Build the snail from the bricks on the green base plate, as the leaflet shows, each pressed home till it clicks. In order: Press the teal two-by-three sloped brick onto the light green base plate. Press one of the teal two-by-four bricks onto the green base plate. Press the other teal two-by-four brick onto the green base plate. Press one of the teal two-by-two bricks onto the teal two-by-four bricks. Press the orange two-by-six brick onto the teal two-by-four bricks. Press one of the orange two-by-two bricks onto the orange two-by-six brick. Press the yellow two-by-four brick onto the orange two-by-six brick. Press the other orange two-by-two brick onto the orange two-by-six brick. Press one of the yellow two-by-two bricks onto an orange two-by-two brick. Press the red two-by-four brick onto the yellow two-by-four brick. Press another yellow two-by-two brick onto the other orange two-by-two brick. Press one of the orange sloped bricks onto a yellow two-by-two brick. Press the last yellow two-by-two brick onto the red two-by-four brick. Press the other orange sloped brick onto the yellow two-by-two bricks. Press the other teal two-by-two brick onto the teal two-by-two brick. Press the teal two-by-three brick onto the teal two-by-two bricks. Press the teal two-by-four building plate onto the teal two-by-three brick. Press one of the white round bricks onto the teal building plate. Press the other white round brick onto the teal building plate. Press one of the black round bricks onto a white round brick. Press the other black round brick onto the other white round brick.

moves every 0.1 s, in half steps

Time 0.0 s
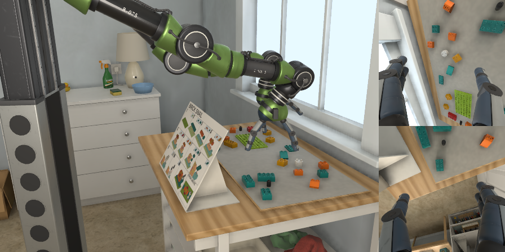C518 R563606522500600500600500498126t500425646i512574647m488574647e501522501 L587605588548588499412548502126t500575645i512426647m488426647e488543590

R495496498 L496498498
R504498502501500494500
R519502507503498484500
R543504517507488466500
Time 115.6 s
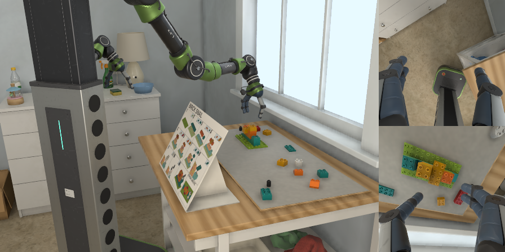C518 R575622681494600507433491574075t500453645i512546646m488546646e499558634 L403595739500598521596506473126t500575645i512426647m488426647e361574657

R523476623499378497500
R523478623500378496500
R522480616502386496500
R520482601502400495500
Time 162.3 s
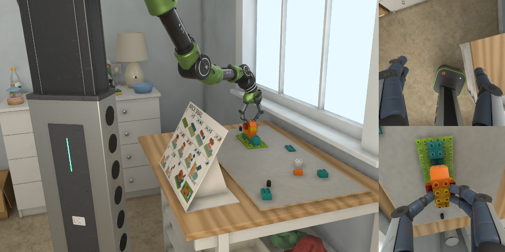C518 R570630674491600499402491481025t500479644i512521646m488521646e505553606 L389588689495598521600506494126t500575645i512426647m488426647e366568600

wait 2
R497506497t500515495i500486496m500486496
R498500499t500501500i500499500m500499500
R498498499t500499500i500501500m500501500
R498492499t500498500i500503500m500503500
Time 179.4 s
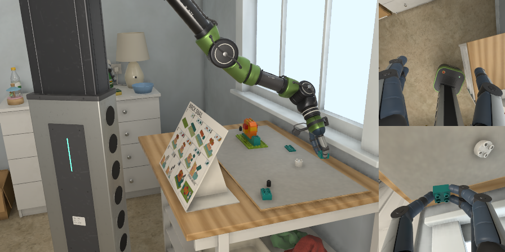C518 R621632569531595506494495600025t500479644i512521646m488521646e528537574 L390576689495598521600506494126t500575645i512426647m488426647e366555600

R458498567500458500500
R442496597500440500500
R427496621500426500500
R422496632501420498500
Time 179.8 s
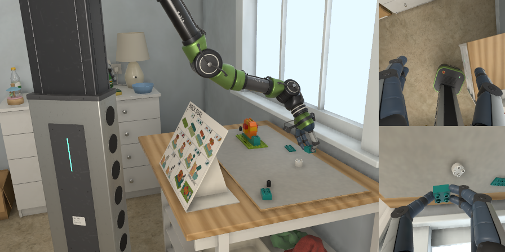C518 R612632586526595516461496592025t500479644i512521646m488521646e514545575 L390576689495598521600506494126t500575645i512426647m488426647e366555600

R421498635501418498500
R422498636501418498500
R422498636502418501500
R422498636502418501500
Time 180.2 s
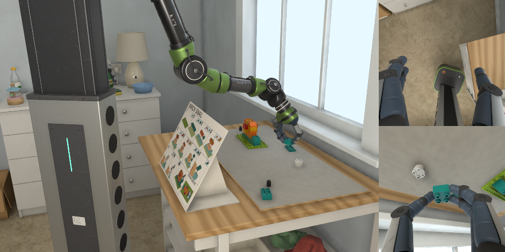C518 R598632609516595526423496564025t500479644i512521646m488521646e500550577 L390576689495598521600506494126t500575645i512426647m488426647e366555600

R422496636502416501500
R423496639503416499500
R423498639503416499500
R424500637503418499500
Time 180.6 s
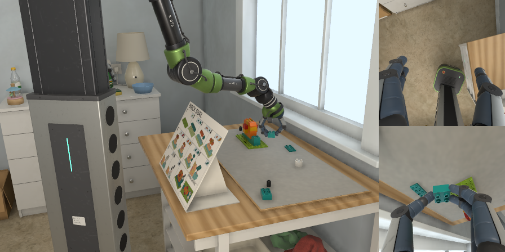C518 R585632632502595530402496521025t500479644i512521646m488521646e495552579 L389576689495598521600506494126t500575645i512426647m488426647e366555600

R431508627502424501500
R438516610502434501500
R454522582502452501500
R469522554502468501500
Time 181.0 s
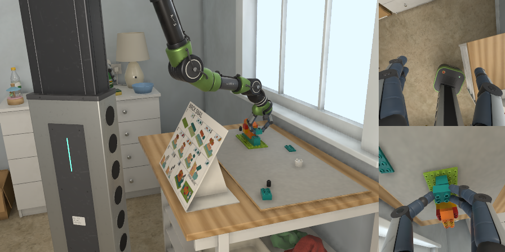C518 R575635650491595529401496485025t500479644i512521646m488521646e496551583 L390576689495598521600506494126t500575645i512426647m488426647e366555600

R485520528
R493518510502492501500
hold
hold
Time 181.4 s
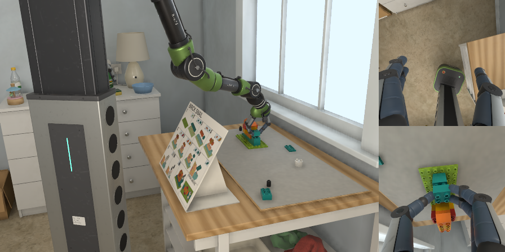C518 R574638653490595529402496479025t500479644i512521646m488521646e498549586 L389576689495598521600506494126t500575645i512426647m488426647e366555600

hold
hold
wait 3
R500502500503500503500
R503506499504498506500
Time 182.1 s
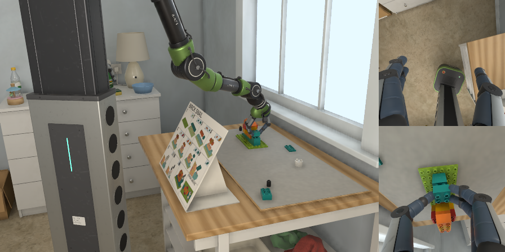C518 R574638653488595530402495479025t500479644i512521646m488521646e499549586 L389576689495598521600506494126t500575645i512426647m488426647e366555600

R503506499
R501506498
R501504498499500502500
R500502500
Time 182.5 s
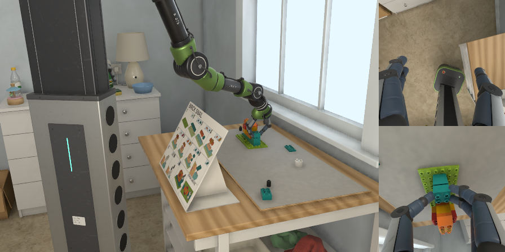C518 R574640653486594530403493479025t500479644i512521646m488521646e501549587 L390576689495598521600506494126t500575645i512426647m488426647e366555600

R498500499t500523491m500479491
R496502498
R496508498
R495514496
R494522495
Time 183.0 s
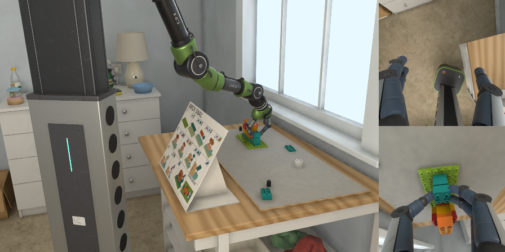C518 R574640653486594530403493479025t500479644i512521646m488521646e502548587 L389576689495598521600506494126t500575645i512426647m488426647e366555600

R492528494t500524490
R492526494
Rt500526488i500478492m500479493
hold
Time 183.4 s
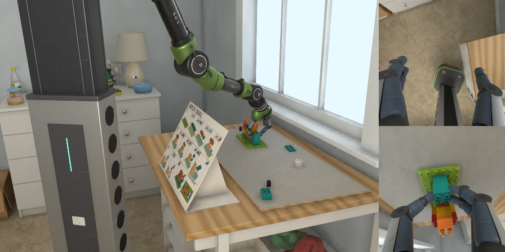C518 R574641653487594531402494479025t500479644i512521646m488521645e502548588 L389576689495598521600506494126t500575645i512426647m488426647e366555600

Rt500527487i500477491m500478492
hold
Rt500528488i500476491
R492516494t500515495i500487497m500488497
R495502496t500500501i500499500m500499500
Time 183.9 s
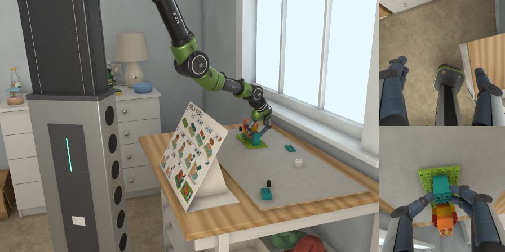C518 R574641653487594531403493479025t500479643i512521646m488521645e502548588 L389576689495598521600506494126t500575645i512426647m488426647e366555600

R498496499t500499500i500501500m500501500
R498496499t500498500i500503500m500503500
R498480499t500498499i500504500m500504500
R498454499
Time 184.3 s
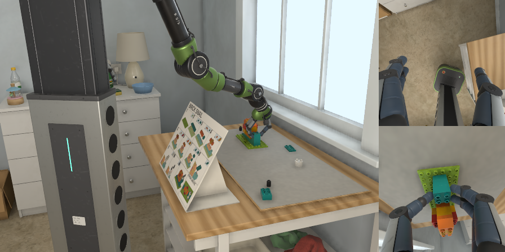C518 R574640653486594530403492479031t500476644i512524646m488524646e501548587 L390576690495598520600506494126t500575645i512426647m488426647e366555600

R497438492501504498500t500495500i500505500m500504500
R495442478498514499500t500495501m500504500
R491458448496538500500t500496502m500503501
R487472408493570501500t500497502
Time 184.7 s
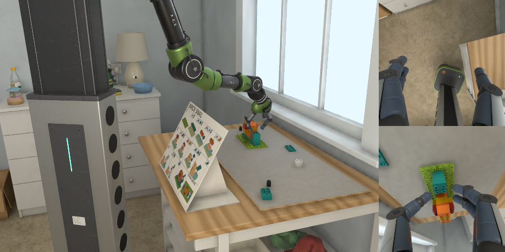C518 R574631650489595530401493486041t500471644i512529646m488529646e496551583 L389576689495598521600506494126t500575645i512426647m488426647e366555600

R480486374490598502500i500501500
R480496352490616502500
R479502343489624504500
R481508340489628506500
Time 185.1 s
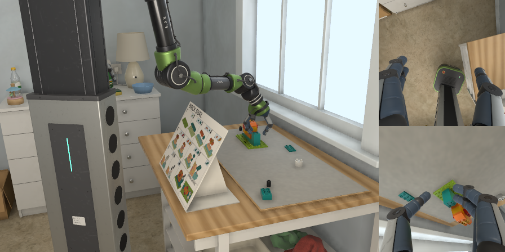C518 R572630631502596528408491537043t500469646i512529646m488529647e483554574 L389576689495598521600506494126t500575645i512426647m488426647e366555600

R483510340490628508500
R483512340491628511500
R481512340492628512500
R481512340494628513500
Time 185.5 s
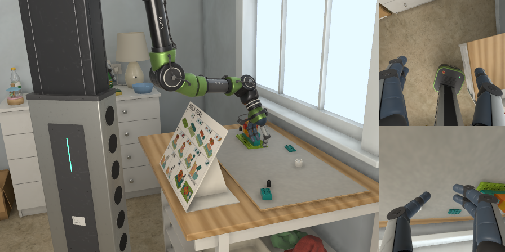C518 R569632601515598516466490593043t500469646i512530646m488529647e480555570 L389576689495598521600506494126t500575645i512426647m488426647e366555600

R481512340498628514500
R482512338500626513500
R482512338502626514500
R480514337505626513500
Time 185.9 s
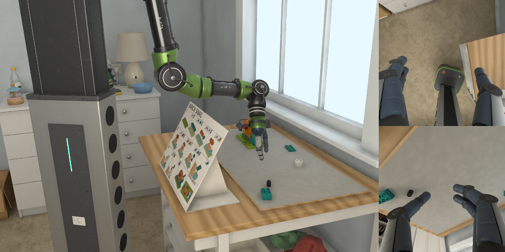C518 R566634574515599504538490592043t500469646i512530646m488529647e483555569 L389576689495598521600506494126t500575645i512426647m488426647e366555600

R481512340508628512500
R482512338508628510500
R483514345510622507500
R482520356509612504500
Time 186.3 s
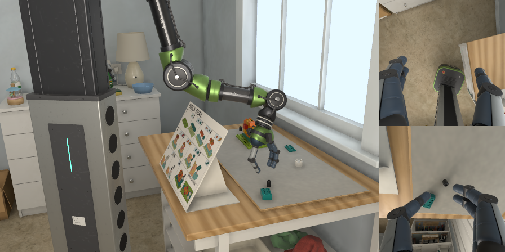C518 R564636547511599500590490542043t500469646i512530646m488529647e492553564 L390576689495598521600506494126t500575645i512426647m488426647e366555600

R483522382507592503500
R487520417505566502500
R492518450504540502500
R496520476
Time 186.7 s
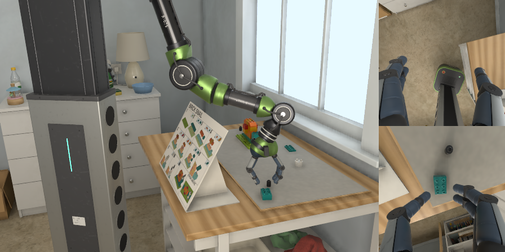C518 R562640531509600499600491499043t500469646i512530646m488529647e498551558 L390575689495598521600506494126t500575645i512426647m488426647e366555600

R496518489
R499510497
hold
hold
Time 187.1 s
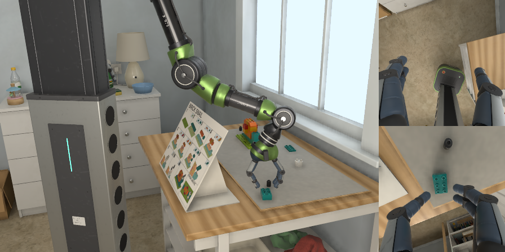C518 R562642530509600499600491496043t500469646i512530646m488529647e500551556 L390576689495598521600506494126t500575645i512426647m488426647e366555600

hold
R498522499
R501542498501500498500
R503548499
R501538498t500505500i500497501m500495500
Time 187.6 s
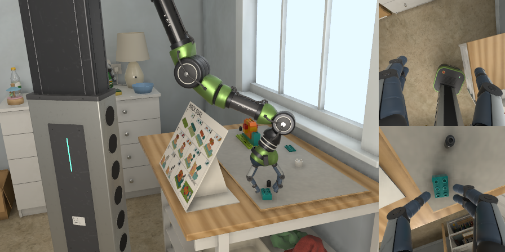C518 R562647530509600500599491496043t500469646i512530646m488529647e503549555 L389576689495598521600506494126t500575645i512426647m488426647e366555600

R501524498t500512500i500489501m500489500
Rt500503500i500499500m500499500
Rt500510497i500492498m500492498
R496500498t500521491i500484494m500483494
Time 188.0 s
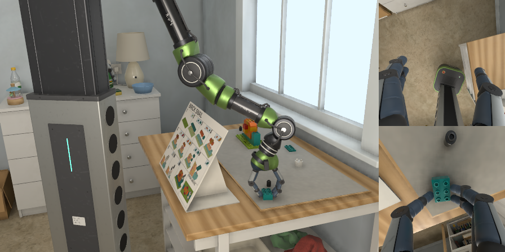C518 R562651530510600500599490496030t500477645i512524646m488524647e505548554 L390576689495598521600506494126t500575645i512426647m488426647e366555600

Rt500531485i500474491m500473490
R498498499t500531484i500474490m500473489
R498488499m500473489
R499476502
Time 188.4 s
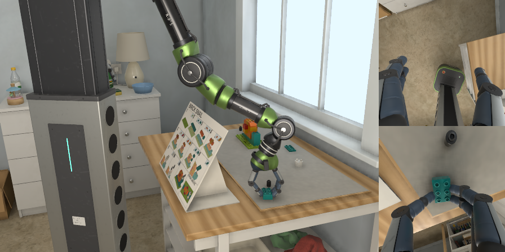C518 R562651530510600500599490496025t500480644i512522646m488522646e505549555 L390576689495598521600506494126t500575645i512426647m488426647e366555600

R499464513500490500500
R501456531500476500500t500530485
R505446566500448500500
R509438601500422500500
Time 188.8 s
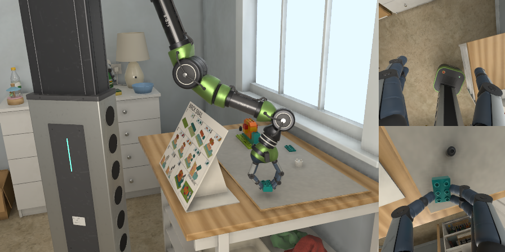C518 R563644534510600501599490509025t500480644i512522646m488522646e500551558 L390576689495598521600506494126t500575645i512426647m488426647e366555600

R511446630500398500500
R511460648500384500500
R514474658500374500500
R514480662500372500500
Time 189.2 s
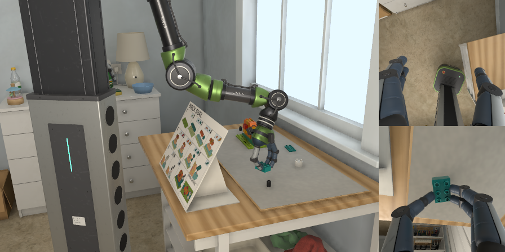C518 R565636558508600506575490565025t500480644i512522646m488522646e492553566 L390576689495598521600506494126t500575645i512426647m488426647e366555600

R515480663500372500500
R514480662502372501500
R514480661502372501500
R514480661502372501500
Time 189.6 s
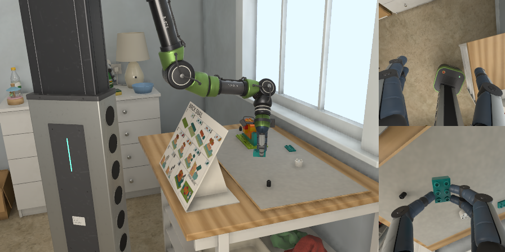C518 R567633585501600509511491599025t500480644i512522646m488522646e490553572 L390576689495598521600506494126t500575645i512426647m488426647e366555600

R515480663503374499500
R515480663503374499500
R515480663503372499500
R515480663503372499500
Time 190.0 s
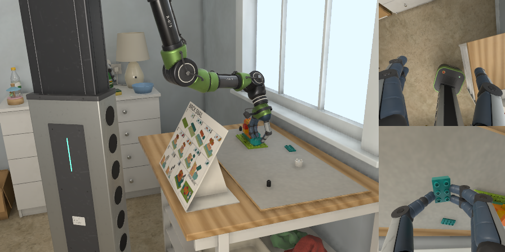C518 R570630613494600507441490580025t500480644i512522646m488522646e492552579 L389576689495598521600506494126t500575645i512426647m488426647e366555600

R515480663503372499500
R516482661503374499500
R514492652503382499500
R514504634503396499500
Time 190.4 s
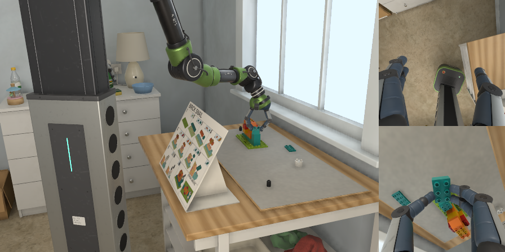C518 R572628640490599501403490520025t500480644i512522646m488522646e497549588 L389576689495598521600506494126t500575645i512426647m488426647e366555600

R510516599503422499500
R508520565503450499500t500529486i500474489
R503520532504474500500
R501516512
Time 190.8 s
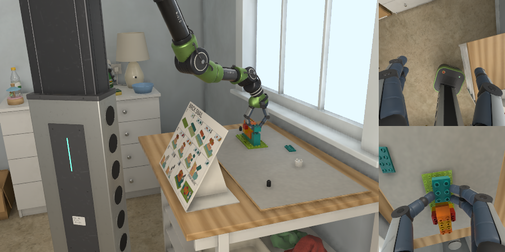C518 R574631654490600497402490483025t500480644i512522646m488522646e502546595 L390576689495598521600506494126t500575645i512426647m488426647e366555600

R499512502
hold
hold
hold
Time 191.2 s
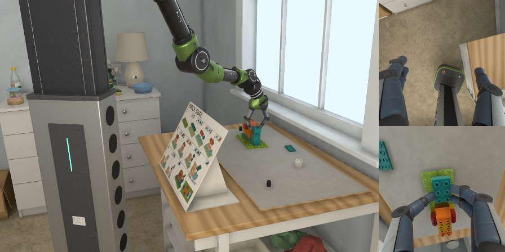C518 R574633654490600499402490482025t500480644i512522646m488522646e503545596 L389576689495598521600506494126t500575645i512426647m488426647e366555600

R499498497
hold
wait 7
R501500498499498502500
R503504499497496503500
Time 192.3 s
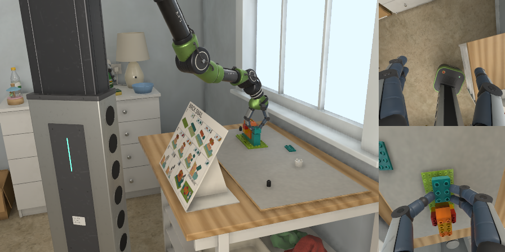C518 R574633654490599498402490482025t500480644i512522646m488522646e503545596 L389576689495598521600506494126t500575645i512426647m488426647e366555600

R504506500
R503506499
R499504497
R498502499
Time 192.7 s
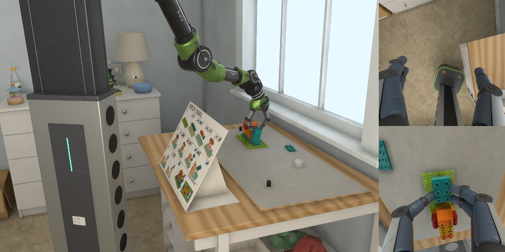C518 R575634654489599497403489481025t500480644i512522646m488522646e505544597 L390576689495598521600506494126t500575645i512426647m488426647e366555600

hold
R496502498
R496506498
R496510498
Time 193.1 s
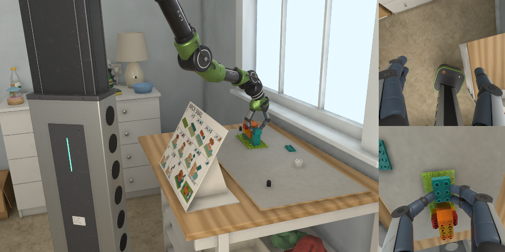C518 R574635654489599497403489480025t500480644i512522646m488522646e505544597 L389576689495598521600506494126t500575645i512426647m488426647e366555600

R495516496
R494520495
Ri500474489m500472488
hold
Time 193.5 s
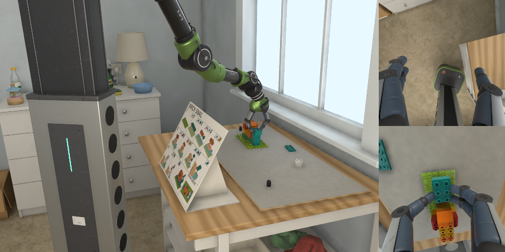C518 R574635654490599497403489480025t500480644i512522646m488521646e506543598 L389576689495598521600506494126t500575645i512426647m488426647e366555600

R494514495
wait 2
R495506496t500515495i500486496m500486496
R498498499t500499500i500499500m500499500
R498496499t500499500i500501500m500501500
R498492499t500498500i500503500m500503500
